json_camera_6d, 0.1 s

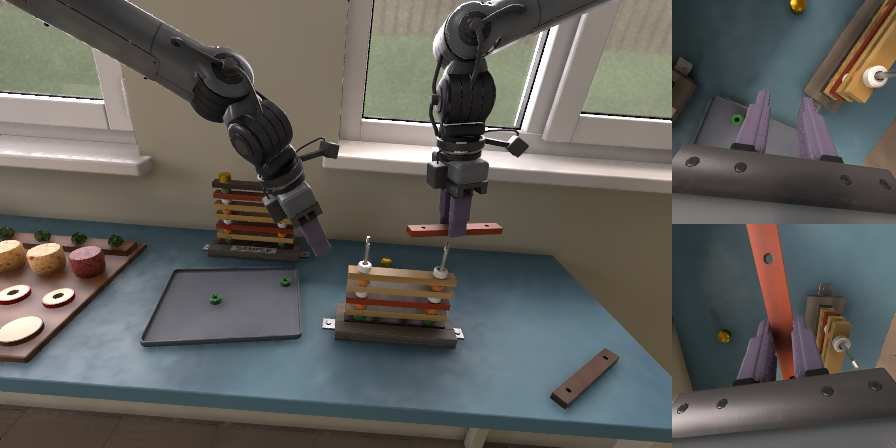R 200 3 597, 7 89 45, 19 43 -88, 21. L -33 30 600, 35 75 56, 39 43 -81, 30. Base. Camera 429, 6 -89 -45
{"right": {"position": [0.200, 0.003, 0.597], "rotation": [0.979, -0.149, 0.136, 0.189, 0.435, -0.880], "gripper": 0.021}, "left": {"position": [-0.033, 0.030, 0.600], "rotation": [0.856, -0.498, 0.140, 0.385, 0.433, -0.815], "gripper": 0.030}, "base": [0.000, 0.000, 0.000]}

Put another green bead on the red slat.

{"right": {"position": [0.165, -0.015, 0.558], "rotation": [0.993, -0.106, 0.058, 0.099, 0.428, -0.898], "gripper": 0.000}, "left": {"position": [-0.063, 0.053, 0.635], "rotation": [0.855, -0.499, 0.139, 0.386, 0.434, -0.814], "gripper": 0.030}, "base": [0.000, 0.000, 0.000]}
